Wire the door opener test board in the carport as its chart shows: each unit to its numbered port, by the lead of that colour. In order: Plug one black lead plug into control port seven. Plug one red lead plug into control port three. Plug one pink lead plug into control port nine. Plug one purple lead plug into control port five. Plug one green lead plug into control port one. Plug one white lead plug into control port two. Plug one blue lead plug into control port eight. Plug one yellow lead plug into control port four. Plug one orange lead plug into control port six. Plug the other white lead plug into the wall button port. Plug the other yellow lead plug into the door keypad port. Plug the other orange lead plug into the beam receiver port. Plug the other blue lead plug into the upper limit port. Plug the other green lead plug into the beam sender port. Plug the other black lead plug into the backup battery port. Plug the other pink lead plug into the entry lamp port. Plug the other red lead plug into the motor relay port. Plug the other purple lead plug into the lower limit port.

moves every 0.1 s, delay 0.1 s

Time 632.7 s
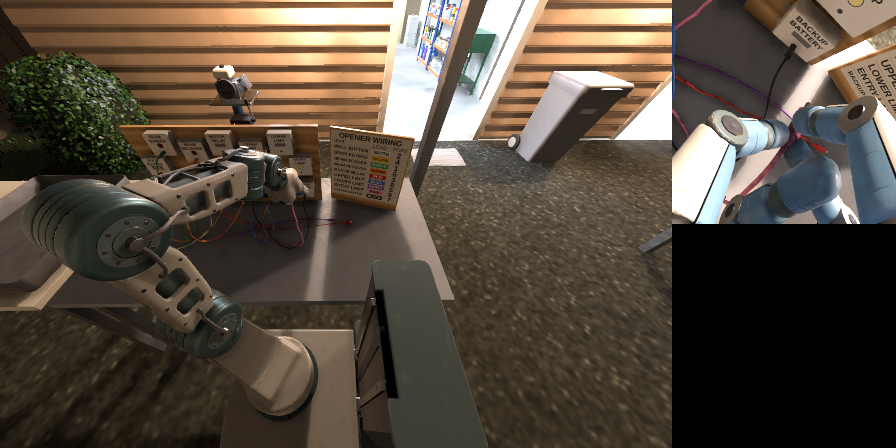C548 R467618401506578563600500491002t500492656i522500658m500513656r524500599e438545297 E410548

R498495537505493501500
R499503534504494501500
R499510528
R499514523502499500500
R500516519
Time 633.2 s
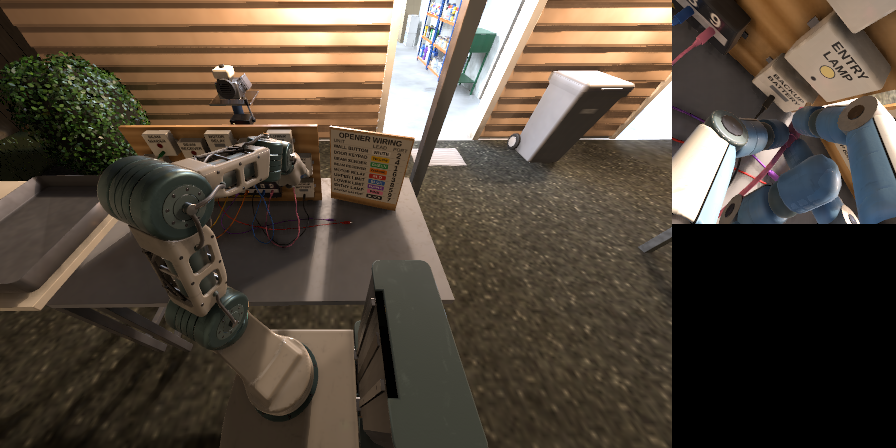C548 R466617420498573568600500502002t500492656i522500658m500513656r524500599e445547311 E410548

R501516517
R500514513500500500500
R499511510
R500506505
hold
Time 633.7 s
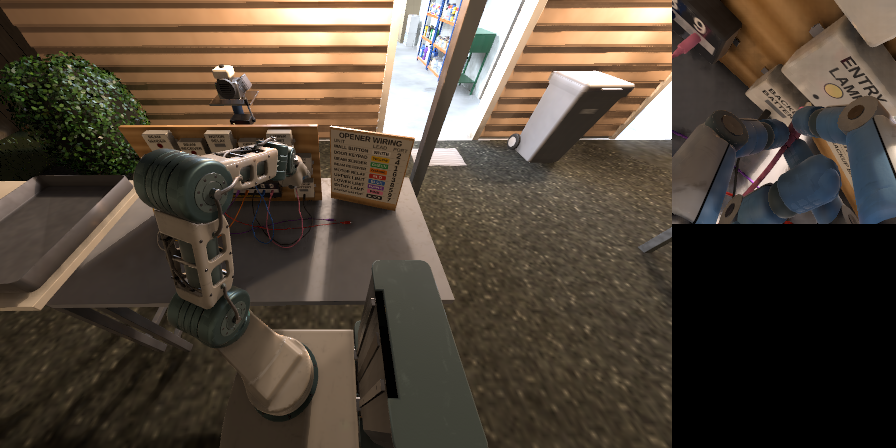C548 R465625429498573569600500503002t500492656i522500658m500513656r524500599e448550321 E410548

hold
hold
hold
hold
hold
R501502504502500500500
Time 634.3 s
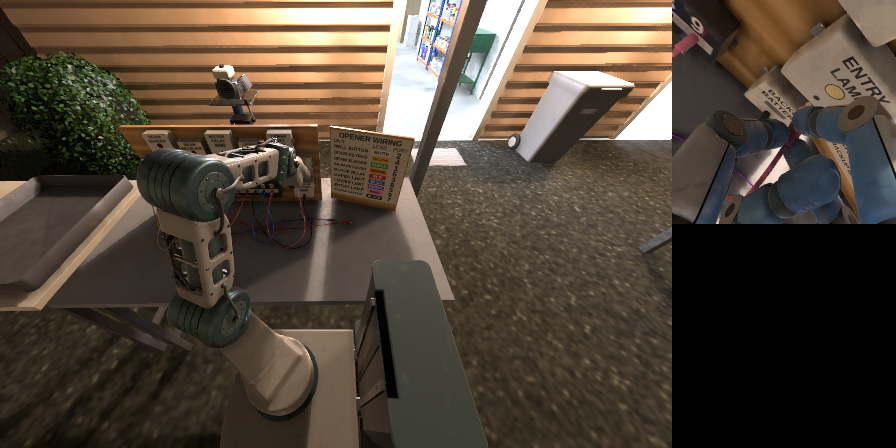C548 R465625429498573569600500503002t500492656i522500658m500513656r524500599e448550321 E410548

R502505507504501500500
R503507509504502500500
R503507508503502500500
R503506507
R502506504
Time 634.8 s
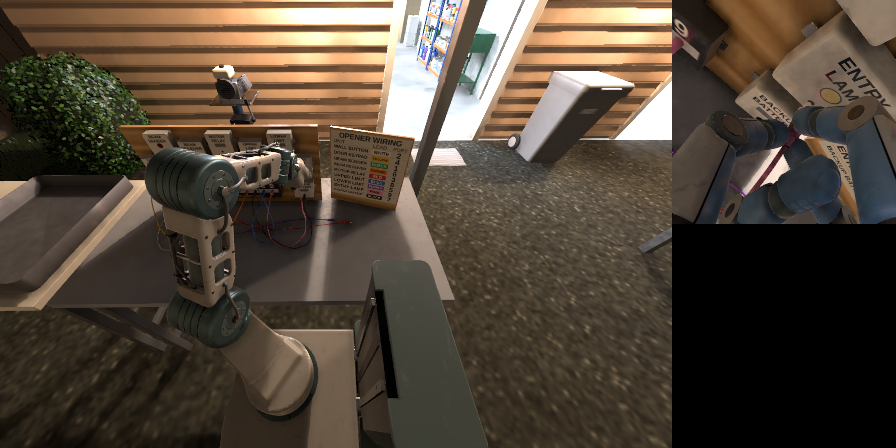C548 R467628433500569572600500501002t500492656i522500658m500513656r524500599e449551324 E410548

R502505503
R502504503
R502503504
R501502504
R500501504
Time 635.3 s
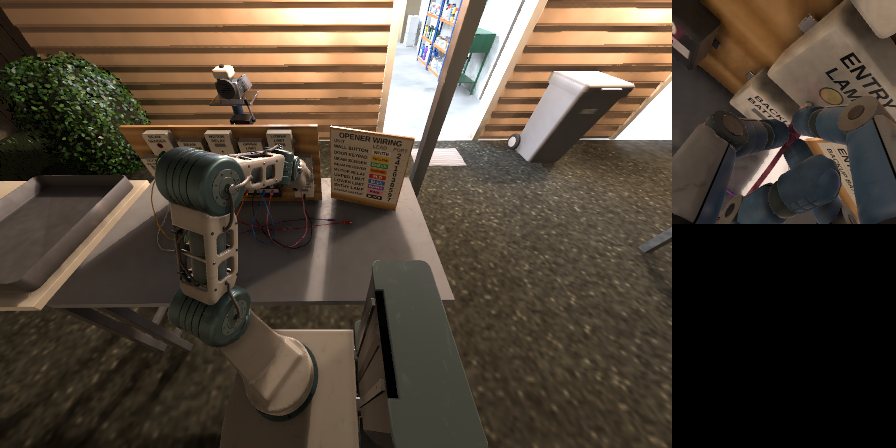C548 R468630435500569573600500500002t500492656i522500658m500513656r524500599e450552327 E410548

R500500504i504500500
R500500504i506500500
Ri507500499
Ri506500500
Ri499500500
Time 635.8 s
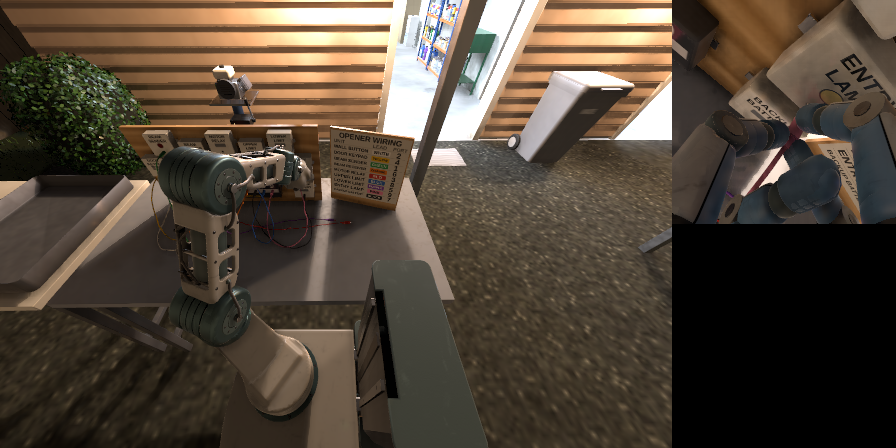C548 R468631435500569572600500500002t500492656i527500657m500513656r524500599e450553328 E410548

Ri496500500
hold
hold
R500499504
R500498505
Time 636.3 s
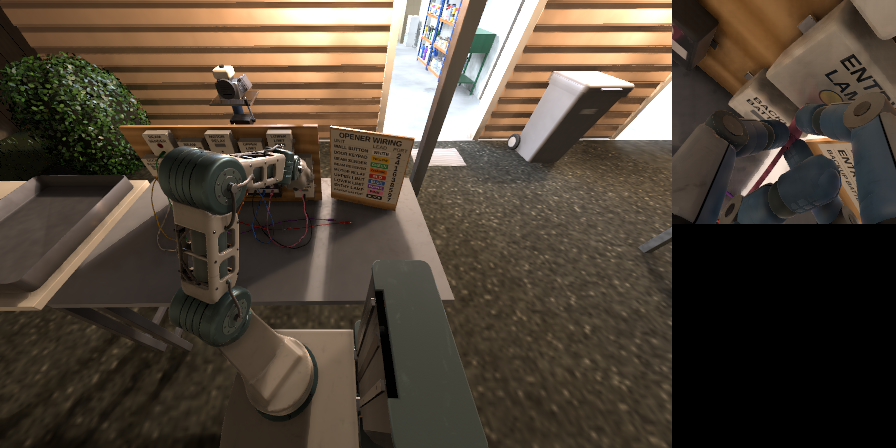C548 R468631436500569572600500500002t500492656i525500657m500513656r524500599e450553328 E410548

R500498506500500500500
R499498507
R499499508500501500500
R499499509
R500498509
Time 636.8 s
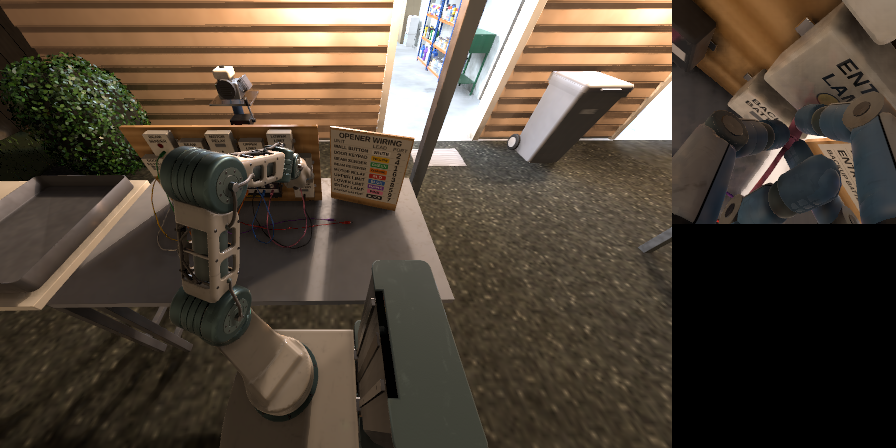C548 R468631437500570571600500499001t500493656i525500657m500513656r524500599e450553329 E410548

R500499508
R500499506
hold
hold
R500499504
R500499502
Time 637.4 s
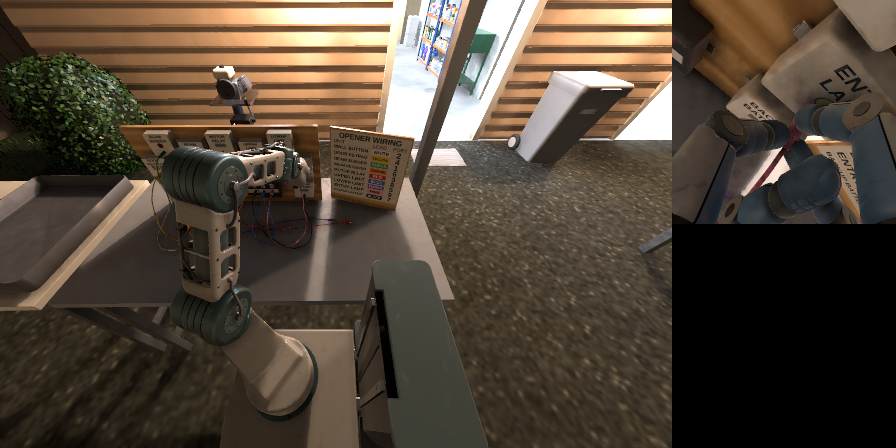C548 R468630438500570571600500499001t500493656i525500657m500513656r524500599e451553329 E410548

R500499500
R500499499500500500500
hold
hold
Rt500492501m500506500
Rt500491499
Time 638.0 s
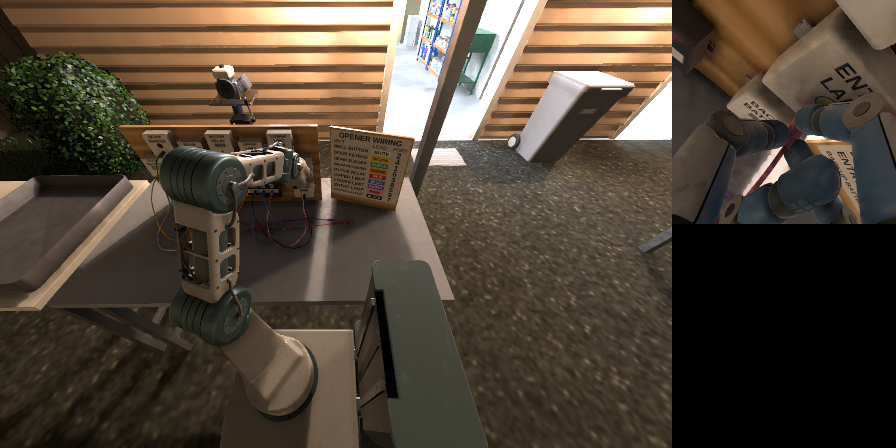C548 R468630437500570572600500499002t500492656i525500657m500513656r524500599e450553328 E410548

Rt500491499m500506500
Rt500490500m500506500
Rt500495502m500502501
Rt500498502
Rt500501501
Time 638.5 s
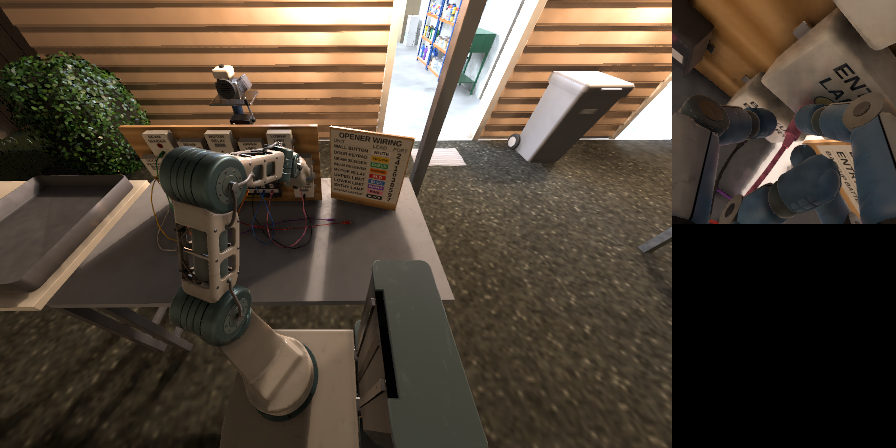C548 R468630437500570572600500499023t500479657i525500657m500521657r524500599e450553328 E410548

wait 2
R500496495
R500490489
R501482479499501500500
R503479470498503500500
R510486460494510500500
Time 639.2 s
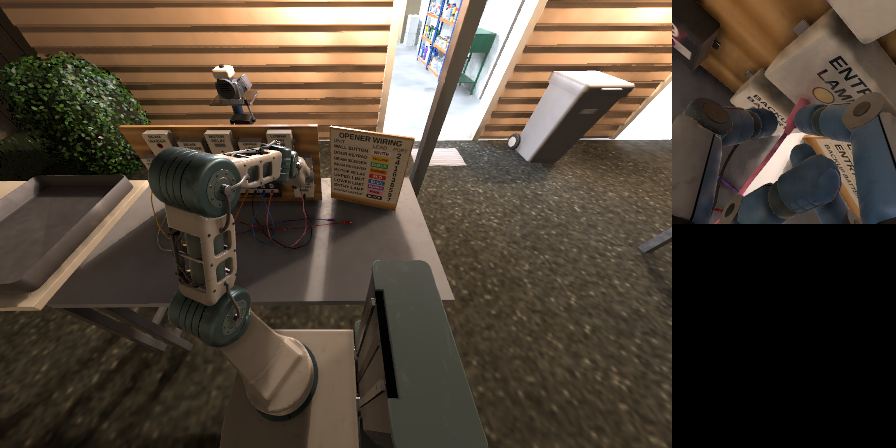C548 R468626432501570571600500499022t500480657i525500657m500520657r524500599e449551323 E410548

R516497454490518501500
R520506453487522502500
R522511455486524503500
R523514456486525505500
R523514456487525506500
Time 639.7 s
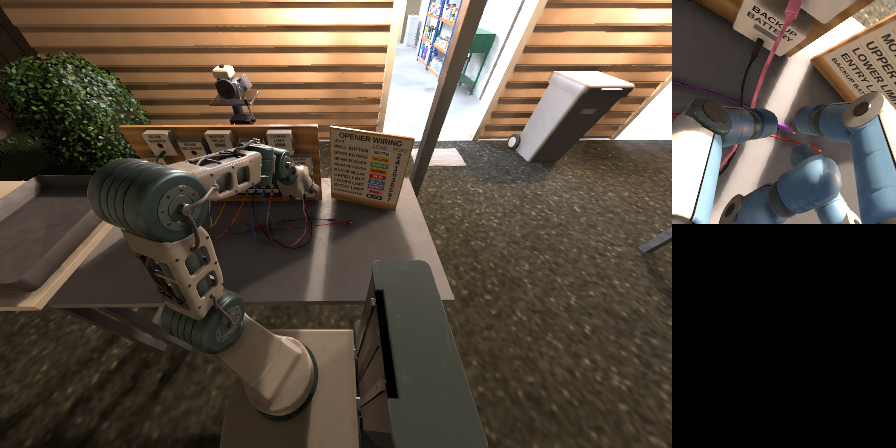C548 R477625408518581555595500468022t500480657i525500657m500520657r524500599e442547309 E410548

R524514460487524506500
R524514468488524507500
R524515484489525508500
R524515500489525509500
R525515516490524510500
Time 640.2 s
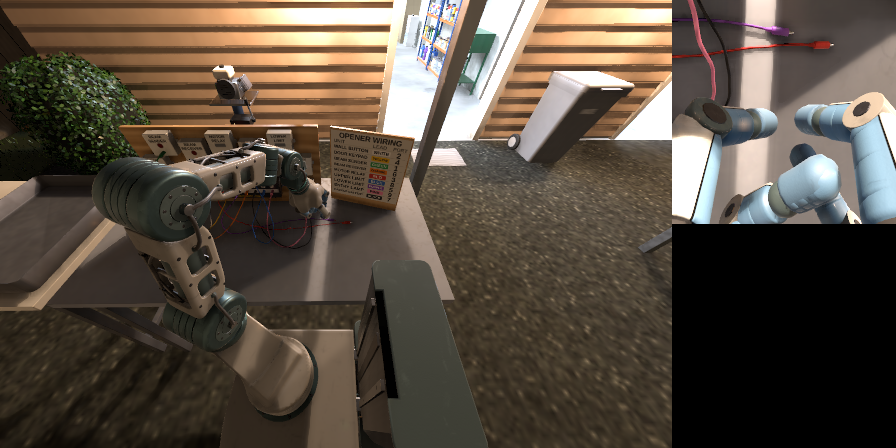C548 R489633390525593527572501430022t500480657i525500657m500520657r524500599e445547312 E410548

R525515527492524511500
R525515532494524512500
R525515533495524512500
R525518532496523512500
R523521530497521512500
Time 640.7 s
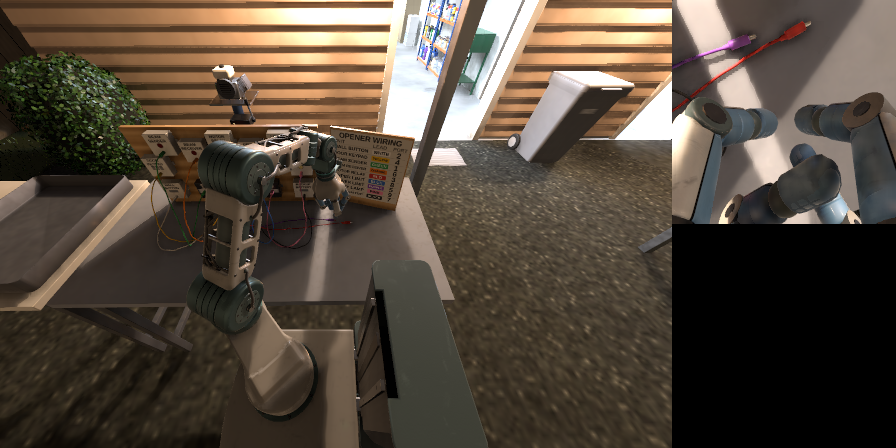C548 R502641402511599504533500406022t500480657i525500657m500520657r524500599e462556339 E410548

R518527523499517510500
R512532515500512507500
R505533508501507504500
R501530504
R499524501
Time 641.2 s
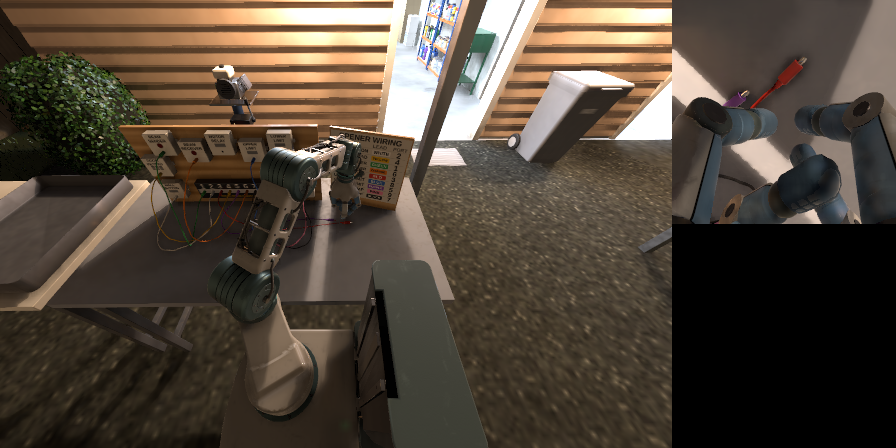C548 R510656413496600498505498400022t500480657i525500657m500520657r524500599e479569354 E410548

R498516500
R499508500501500500500
hold
hold
hold
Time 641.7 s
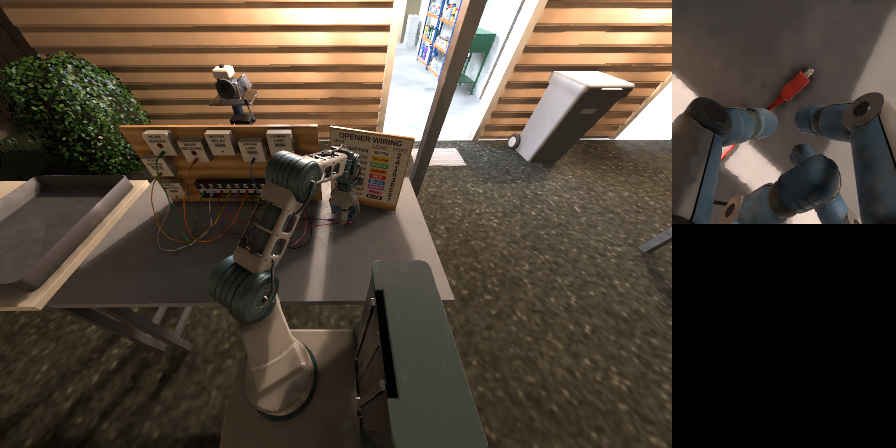C548 R510664413495600499505500400022t500480657i525500657m500520657r524500599e480572356 E410548

Rt500504500i507500500m500495500
hold
Ri508500500
Ri509500500
Ri510500500
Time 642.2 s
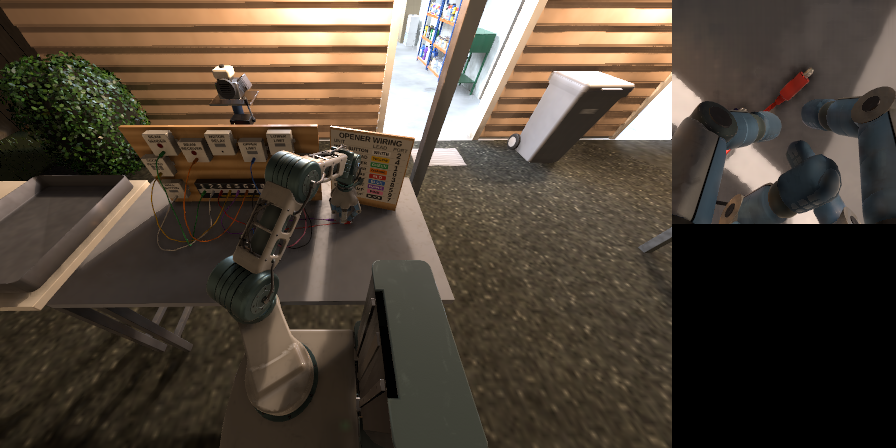C548 R510664413495600500505500400013t500484657i532500657m500516657r524500599e480571356 E410548

Ri509500500
hold
hold
hold
R501505503
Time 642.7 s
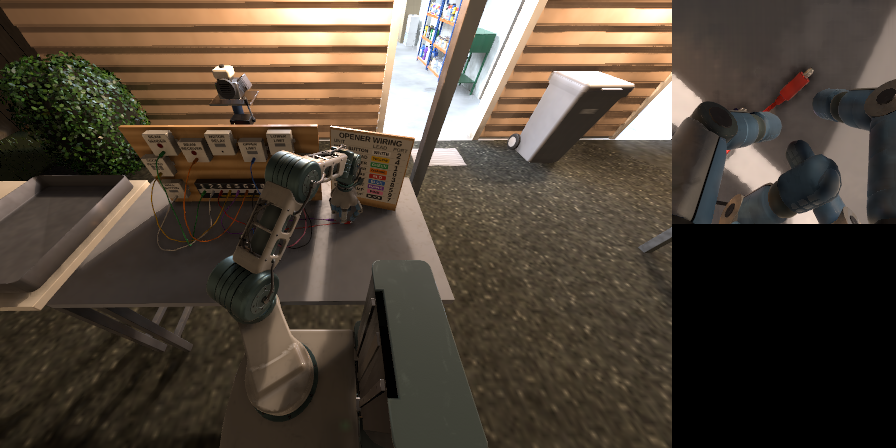C548 R510664413495600500505500400013t500484657i542500657m500516657r524500599e480571356 E410548

R502510506500499500500
R503514508
R503515509500498500500
R502512505
R501508502
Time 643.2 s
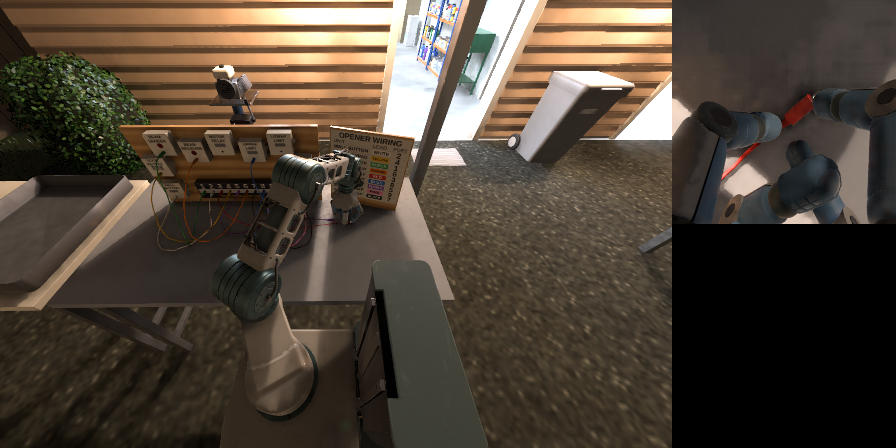C548 R511670417495600499507499400013t500484657i543500657m500515657r524500599e482576359 E410548

R500505500
R501504500
Ri501500501
hold
Ri500500501
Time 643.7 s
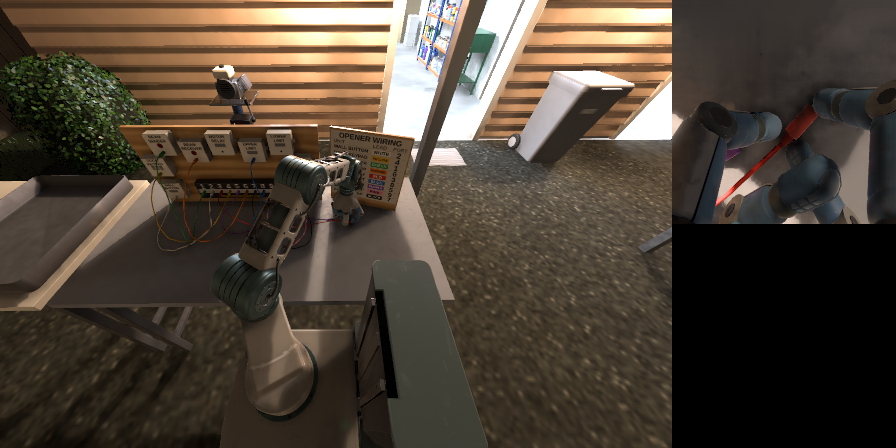C548 R512672417495600499507500400013t500484657i543500657m500515657r524500599e483577360 E410548

hold
Ri499500500
hold
Rt500504500i499500499m500495498
hold
Rt500505499i500500499m500495498
Rt500506498i501500500m500496499
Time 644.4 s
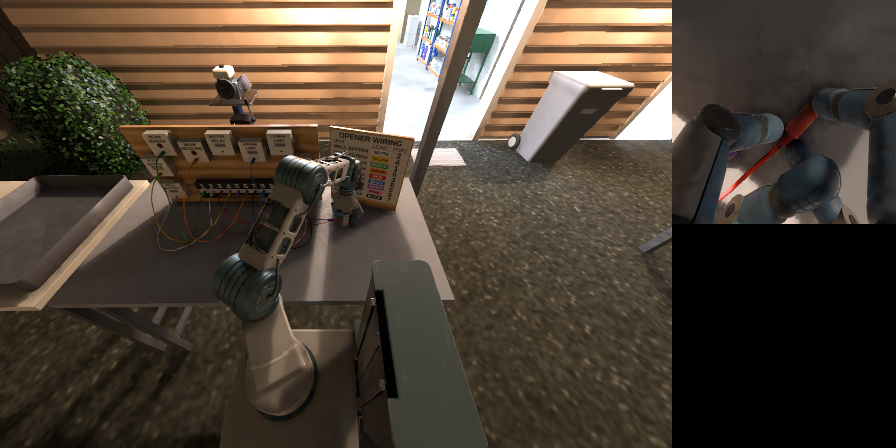C548 R512672417495600499507500400007t500487657i543500657m500512656r524500599e483577360 E410548

Rt500506498m500496499
Rt500506498i501500501m500496498
Rt500507497
hold
Ri500500501m500495498
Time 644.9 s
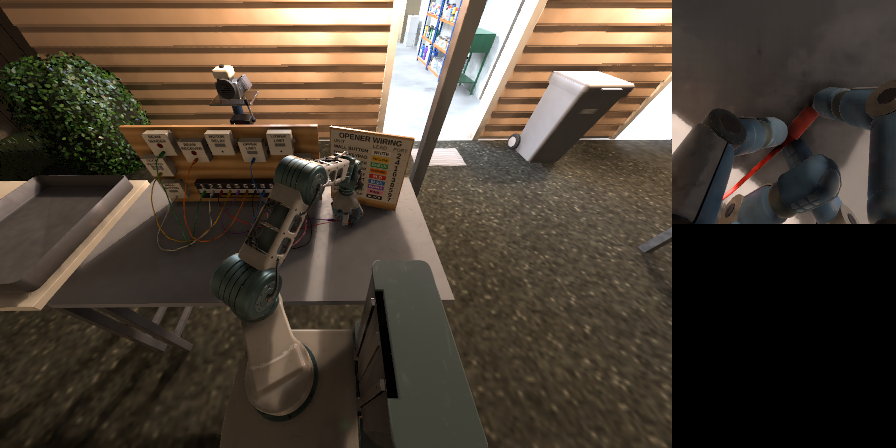C548 R511672417495600499507500400002t500490657i544500658m500512656r524500599e483577360 E410548

Rt500505498i499500501
hold
hold
hold
R500497500i499500499
R500493500i500500498
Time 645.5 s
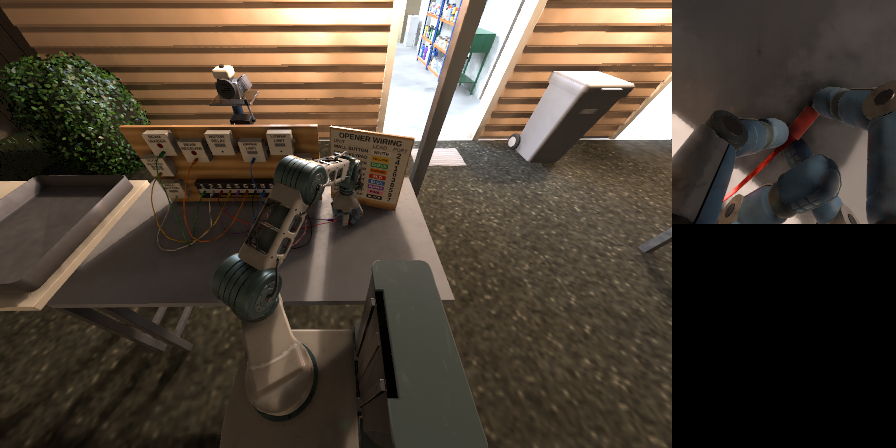C548 R512672417495600499507500400003t500491657i543500659m500513657r524500599e483577360 E410548

R500488500
R500484500
R500486500
R500490500i500500501
hold
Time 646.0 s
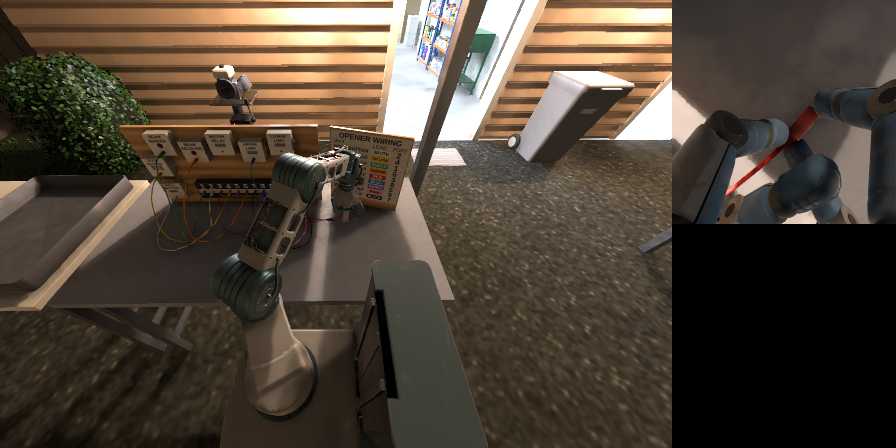C548 R511666417495600500507500400002t500492657i543500657m500513657r524500599e482574359 E410548

R500498499
hold
R500500500
Ri491500500
hold
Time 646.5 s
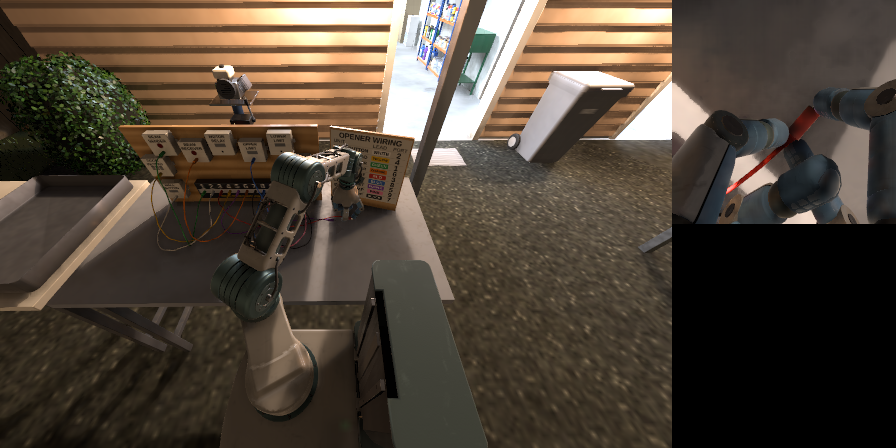C548 R511665417495600499507500400002t500492657i543500658m500513657r524500599e482574358 E410548

Ri491500500
Ri490500499
Ri490500499
Ri491500499
Ri495500499
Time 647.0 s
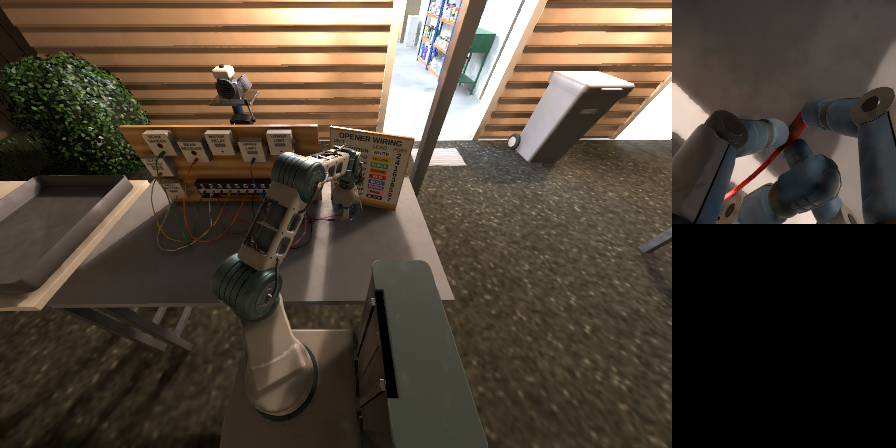C548 R511665417495600499507500400003t500492657i530500657m500513657r524500599e482574359 E410548

hold
hold
hold
Ri496500501
Ri494500501
Ri494500501
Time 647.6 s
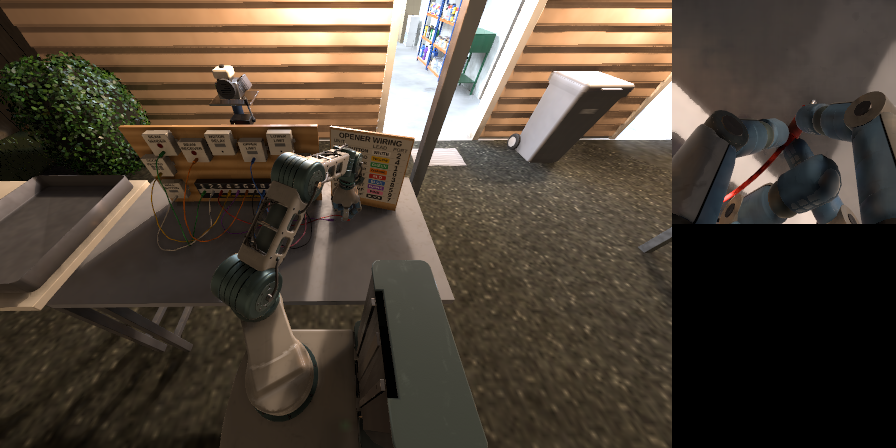C548 R511665417495600499507500400003t500492657i525500658m500513657r524500599e482574359 E410548

Ri494500500
Ri496500499
Ri498500498
hold
hold
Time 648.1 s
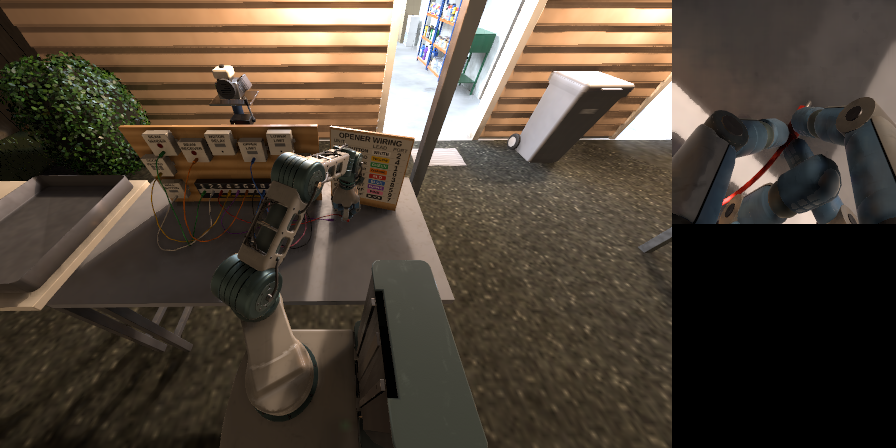C548 R511665417495600499507500400003t500492657i522500658m500513657r524500599e482574359 E410548

hold
R499494496
R497488492500499499500
R494480485501498497500
R491475479500498496500
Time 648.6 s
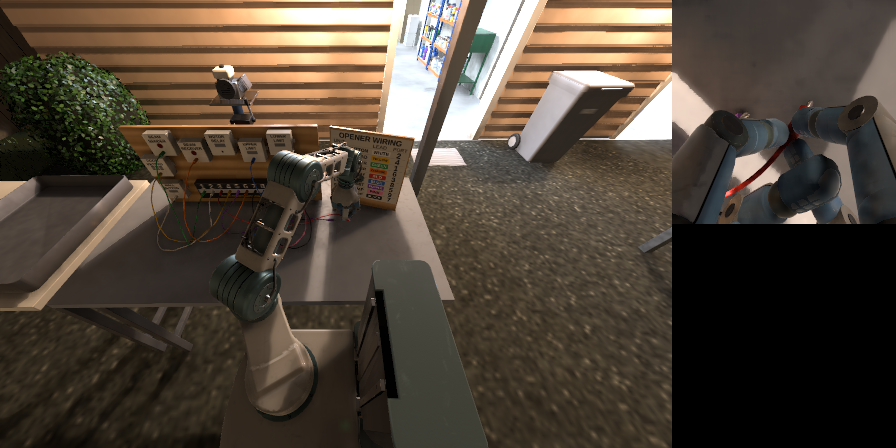C548 R511662415496600500508500400003t500492657i522500657m500513657r524500599e481572357 E410548

R487478471500496497500e475481473
R483486466500495498500e474482470
R479493463500494498500e475481470
R479498463499494498500
R479500464499494498500
